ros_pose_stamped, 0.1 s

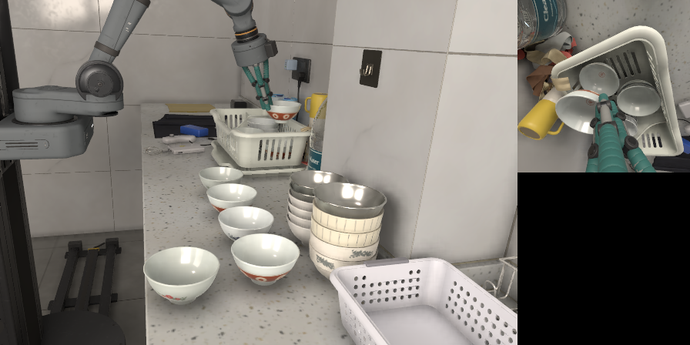R 659 3 208, 36 12 -93, -88 -30 -38, 7. Camera 301 -1156 394, 27 91 -31, 96 -27 5
pose: {position: {x: 0.6591, y: 0.0033, z: 0.2078}, orientation: {x: -0.797, y: 0.573, z: -0.112, w: 0.156}}
gripper: {position: 0.0066}

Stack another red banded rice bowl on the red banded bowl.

pose: {position: {x: 0.6586, y: 0.0035, z: 0.1935}, orientation: {x: -0.797, y: 0.572, z: -0.112, w: 0.157}}
gripper: {position: 0.0000}
